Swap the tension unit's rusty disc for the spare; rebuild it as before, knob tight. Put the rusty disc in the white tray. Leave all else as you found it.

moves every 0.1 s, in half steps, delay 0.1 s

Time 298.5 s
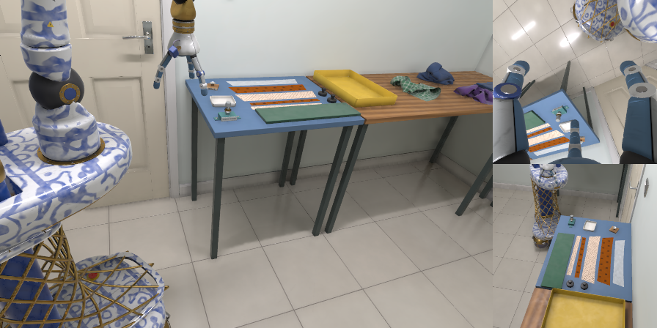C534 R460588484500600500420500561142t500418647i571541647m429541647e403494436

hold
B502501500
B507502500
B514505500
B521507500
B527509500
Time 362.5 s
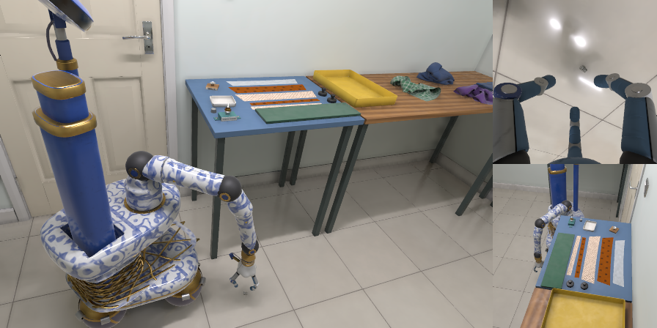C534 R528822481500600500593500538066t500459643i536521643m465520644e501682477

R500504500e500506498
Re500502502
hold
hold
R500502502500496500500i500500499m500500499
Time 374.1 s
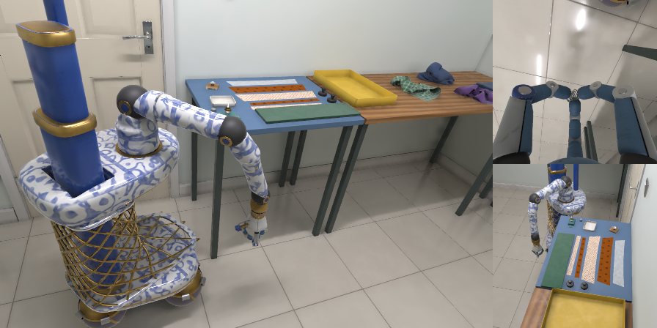C534 R531753487500600500493500600011t500485632i512506632m489506632e499617471

R500452500e500452500
R500454500e500454500
R500456500e500458498
R500458500e500458500
R500460500e500460500
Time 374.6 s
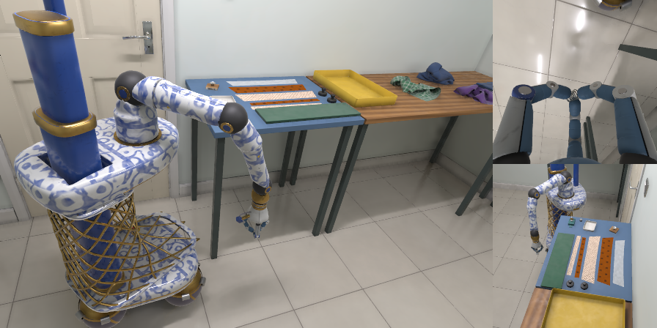C534 R531741487500600500493500600011t500485632i512506632m489506632e499606471

R500462500e500462500
R500464500e500466500
R500458500e500460500
R500454500e500454500
R500456500e500456500
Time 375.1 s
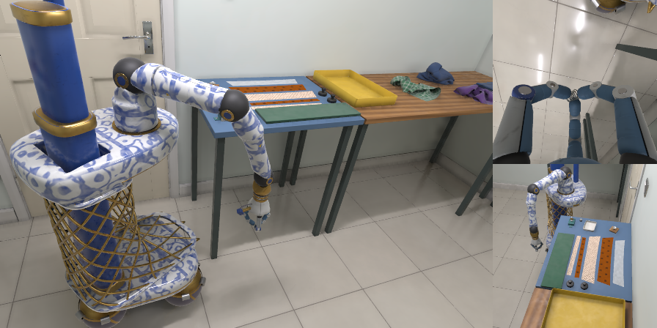C534 R532731487500600500493500600011t500485632i512506632m489506632e499595471

R500462500e500462500
R500466500e500468500
R500472500e498472500
R500478500
R500488500e498486498
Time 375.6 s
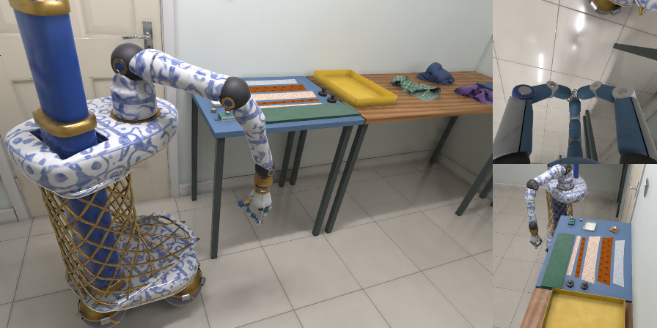C534 R532723487500600500493500600011t500485632i512506632m489506632e499587471

R500492500e500492500
hold
hold
hold
R500484500
R500468500
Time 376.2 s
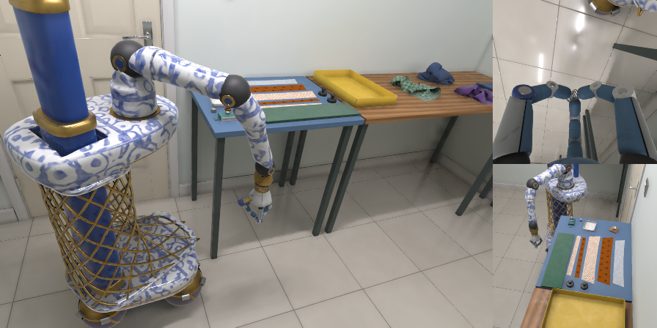C534 R531722487500600500493500600011t500485632i512506632m489506632e499585471

R500448500
R500432500
R500410500
R500394500
R500382500502500500500
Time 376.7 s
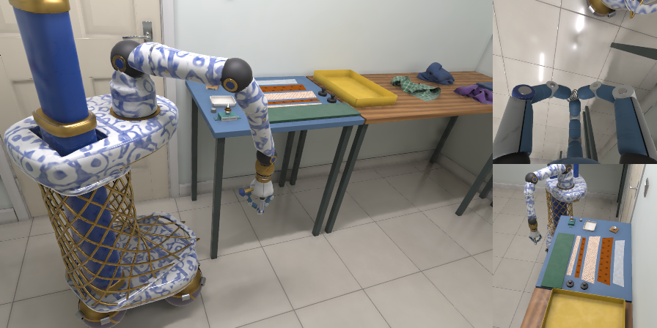C534 R532705487500600500493500600011t500485632i512506632m489506632e498566470

R500376500
R500374500
R500374502e455408476
R500372500e449412477
R500372500e446416481
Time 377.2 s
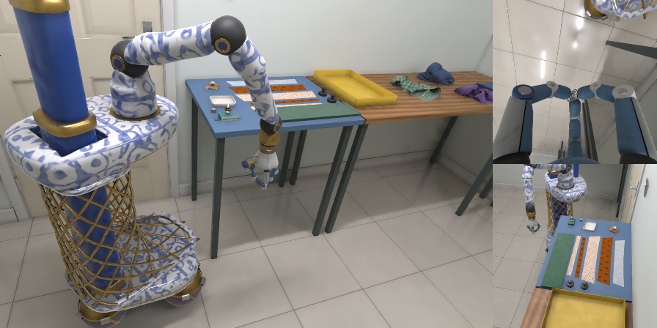C534 R532673487501600500493500600011t500485632i512506632m489506632e488541465

R500372500e444422486
R498372504e443428490
R496378517500494502500t500502499i499500500
R493384533500484502500
R488406562500472502500
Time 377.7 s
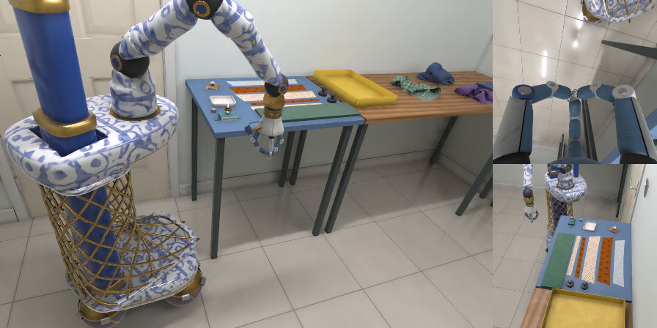C534 R531640489501600500490500599011t500485632i512507632m489506632e474521465

R483432584500460502500
R478458603500452502500
R477474609500448502500
R477486609502448502500e517504528
R477494609502450502500e523510530
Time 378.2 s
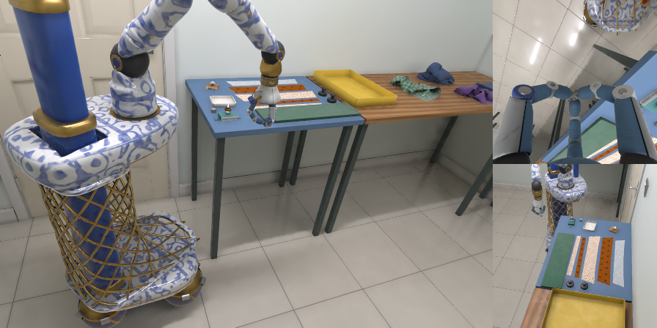C534 R526627512501600500453501588011t500485632i511507633m489506633e472516474

R477500609502448502500e528514537
R477504609500448500500e531518543
R477512609500450500500
R477520605500452500500
R479540591502456500500
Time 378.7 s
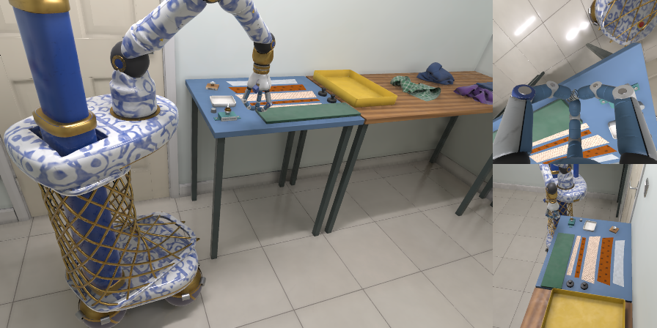C534 R519628540500600500419500558011t500485632i511507633m489506633e481522486

R483558572502464500500
R490566543502480500500
R496562521500492500500
R498550504
R500538500
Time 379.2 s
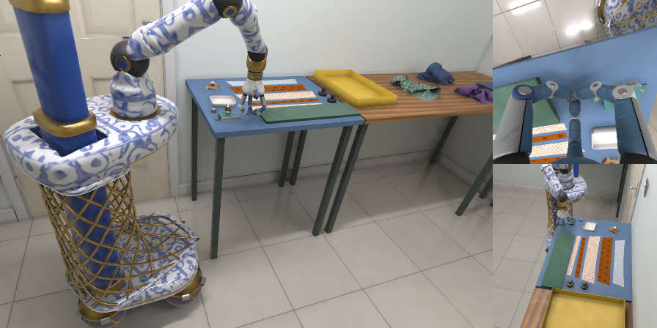C534 R516643553499600500408499539011t500485632i511507633m489506633e489532494

R500524500
R500516500
R500508500
hold
hold
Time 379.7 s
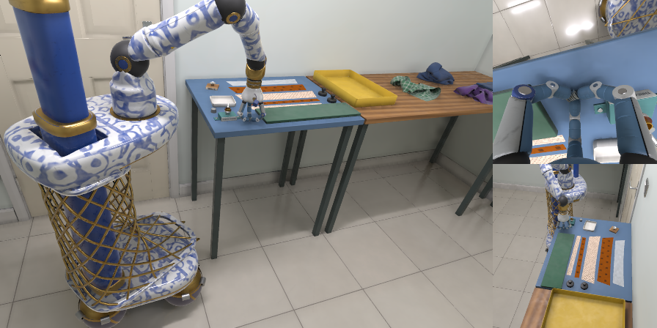C534 R516648553499600500408499539011t500485632i511507633m489506633e490534495

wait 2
R500502500i498499499
R500506500
R500508498
R500508498
R500506500
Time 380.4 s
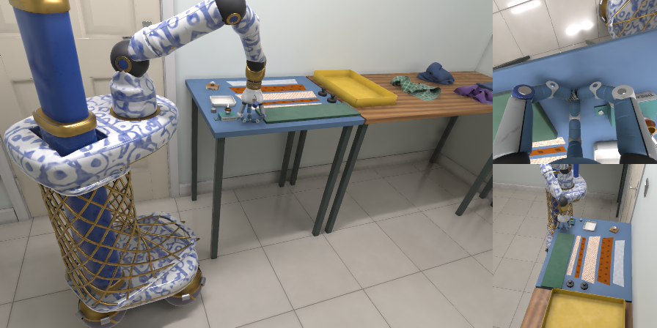C534 R516650553500600500408500539011t500485632i511507632m489506633e491534496

R500506500
R500506500
R500508500
R500498500
hold
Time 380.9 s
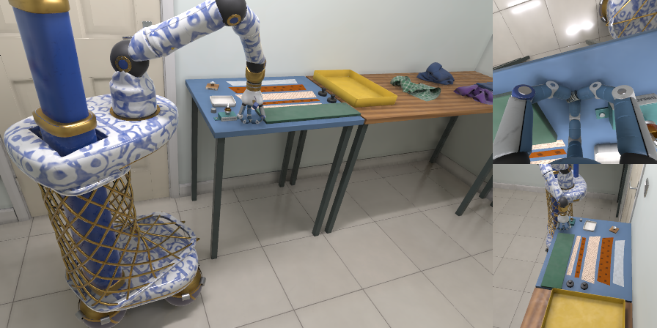C534 R516650553500600500408500539011t500485632i511507632m489506632e491535496

hold
hold
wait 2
R500500500500496500500t500501500i500499500m501499500
R500500500500494500500t500500499i499500500m501500500
R500500500500492500500t500499500i501501500m499500500
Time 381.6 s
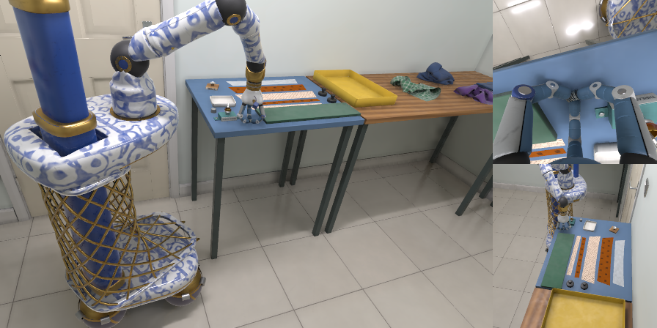C534 R516650553500600500407500538011t500485632i511507632m489506633e491535496

R500500500500492500500t500498500i502501500m498501500
R500500500500492500500t500497500i503501500m497501500
R500500498500494500500t500497500i503502500m497502500
R500500500500494500500t500493500i508504500m492504500
R500498500500494500500t500495500i507504500
